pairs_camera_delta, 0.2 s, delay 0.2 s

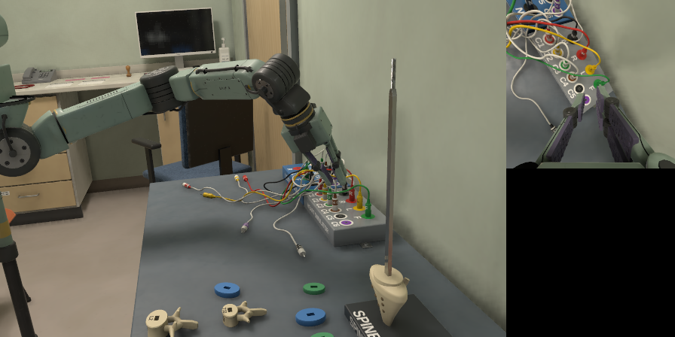R 168 13 985, 51 74 44, 83 -29 -47, 19. Base. Camera 1221, -6 -95 -30

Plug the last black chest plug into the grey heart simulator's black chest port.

position x=-37 y=+10 z=-15 rotation rx=-10.2 ry=-12.0 rz=+5.7 | base forward=+0 left=+0 turn_left=+0.0
